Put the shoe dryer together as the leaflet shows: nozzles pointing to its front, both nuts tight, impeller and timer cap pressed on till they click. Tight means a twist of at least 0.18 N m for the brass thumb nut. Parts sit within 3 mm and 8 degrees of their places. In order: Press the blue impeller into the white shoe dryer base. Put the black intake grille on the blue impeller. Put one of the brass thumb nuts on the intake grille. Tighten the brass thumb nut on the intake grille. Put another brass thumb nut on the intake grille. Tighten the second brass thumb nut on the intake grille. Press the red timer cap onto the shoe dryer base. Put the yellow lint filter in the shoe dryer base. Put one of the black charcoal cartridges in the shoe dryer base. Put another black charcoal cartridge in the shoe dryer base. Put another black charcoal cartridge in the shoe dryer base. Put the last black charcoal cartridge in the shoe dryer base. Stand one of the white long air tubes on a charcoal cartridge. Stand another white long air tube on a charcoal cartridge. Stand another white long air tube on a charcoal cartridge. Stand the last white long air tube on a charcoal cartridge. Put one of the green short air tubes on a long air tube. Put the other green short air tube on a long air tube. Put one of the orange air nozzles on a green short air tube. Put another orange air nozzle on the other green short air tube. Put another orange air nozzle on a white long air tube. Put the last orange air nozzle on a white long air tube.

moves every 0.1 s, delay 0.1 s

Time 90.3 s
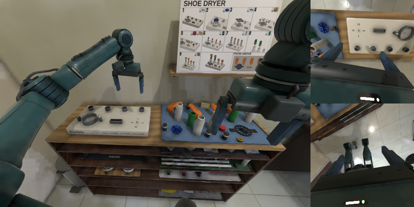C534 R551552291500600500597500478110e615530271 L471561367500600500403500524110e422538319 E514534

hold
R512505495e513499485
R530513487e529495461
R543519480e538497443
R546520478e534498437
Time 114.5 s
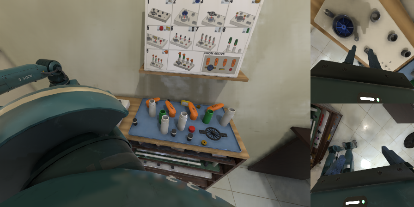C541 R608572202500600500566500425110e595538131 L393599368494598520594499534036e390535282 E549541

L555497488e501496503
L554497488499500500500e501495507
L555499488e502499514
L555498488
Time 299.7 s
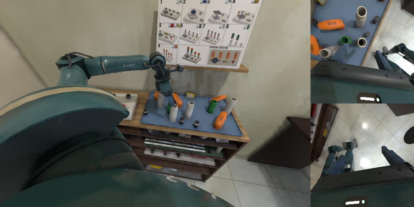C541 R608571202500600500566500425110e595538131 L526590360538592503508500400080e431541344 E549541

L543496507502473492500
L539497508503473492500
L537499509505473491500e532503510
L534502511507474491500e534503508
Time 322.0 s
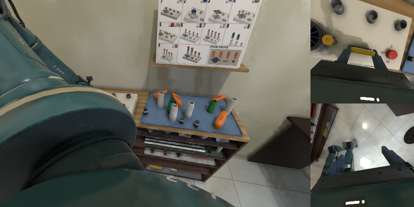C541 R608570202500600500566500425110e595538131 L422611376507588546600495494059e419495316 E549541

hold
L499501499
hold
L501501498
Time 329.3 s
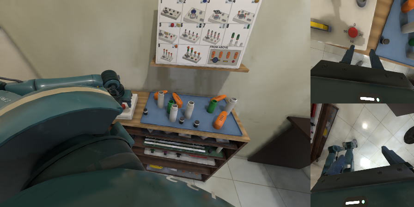C541 R608571202500600500566500425110e595538131 L462604362503594535600500492045e396543305 E549541

L555504485500501499500
L555504485501501499500
L555505485500502500500
L555504485500502500500
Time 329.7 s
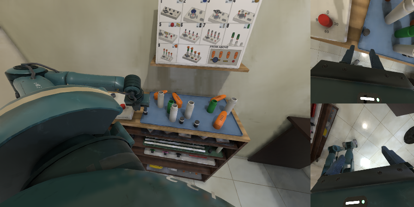C541 R608570202500600500566500425110e595538131 L485605356504593536600499491045e409542326 E549541

L554504485
L555504485501501499500
L555504487e565496531
L556504488501502499500e566495524
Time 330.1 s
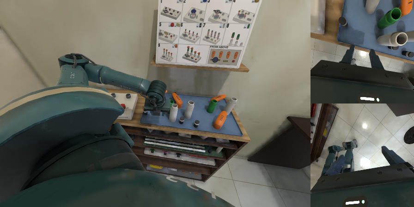C541 R608570202500600500566500425110e595538131 L511607348505593536599499488045e440540348 E549541

L556504491
L555505493500502500500
L556505496500502500500
L557506499501502499500
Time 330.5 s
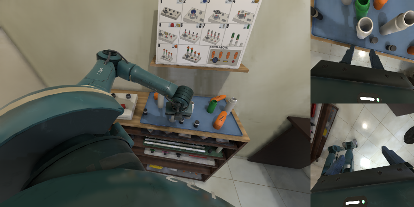C541 R608571202500600500566500425110e595538131 L534610345505593536599500486045e467541353 E549541

L554507501e552503496
L551508503501502499500e548502493
L539509505
L524510504
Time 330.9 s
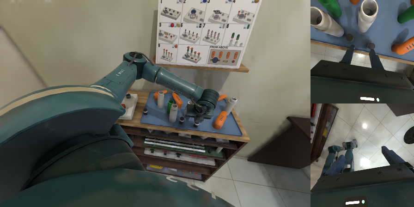C541 R608571202500600500566500425110e595538131 L556613345507593537599499484045e486542351 E549541

L512507503
hold
hold
hold
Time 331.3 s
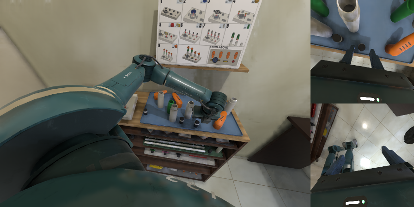C541 R608571202500600500566500425110e595538131 L561615346507593537599499484045e489543350 E549541

hold
L500508503501500500500
L500516505
L500518504
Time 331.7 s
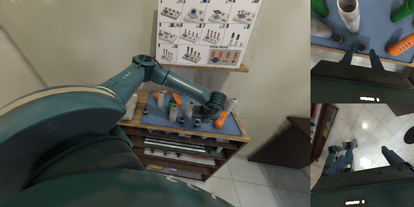C541 R608571202500600500566500425110e595538131 L561616347507592538599499484045e489544350 E549541

L500515503
L500511502501501500500
L500509502
L500505501500500500500
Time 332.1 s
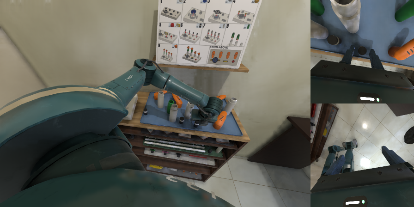C541 R608571202500600500566500425110e595538131 L561623348507592539599499483045e489548350 E549541

hold
hold
L500500500500500500472
hold
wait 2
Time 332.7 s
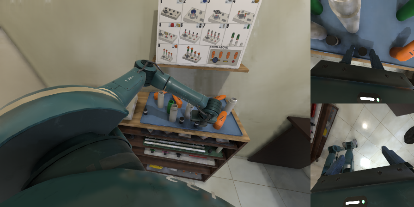C541 R608571202500600500566500425110e595538131 L561624348507592538599499483045e490548349 E549541

hold
hold
hold
hold
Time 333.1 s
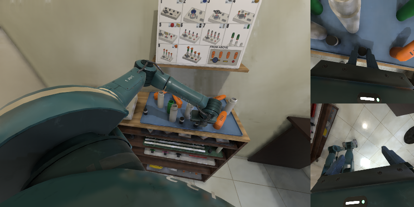C541 R608571202500600500566500425110e595538131 L561624348507592538599499484023e490548349 E549541

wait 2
L498492499500500500490
L494485498
L484480494
L473481490499499500500
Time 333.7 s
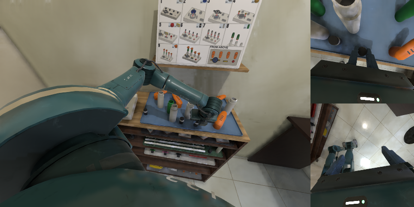C541 R608571202500600500566500425110e595538131 L559620348507592539599499483023e486545351 E549541

L461481488498499500500
L452483489e456488507
L447486495498499501500e450489504
L445488502
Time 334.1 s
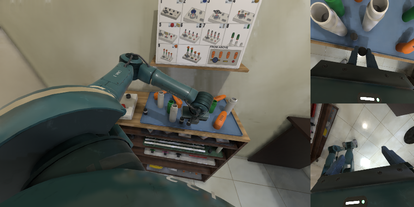C541 R608571202500600500566500425110e595538131 L545613344508593537599498484023e474542353 E549541

L445490510499499501500
L445492514
L446493518500499500500
L447493520500499501500
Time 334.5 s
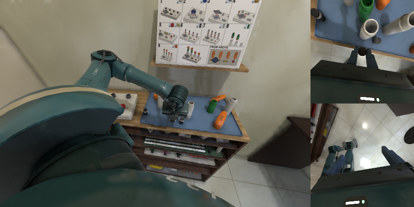C541 R608571202500600500566500425110e595538131 L519608347507593536599498485023e442540349 E549541

L447494522500498501500
L448494523
L449494525
L450494525500499500500e455506459
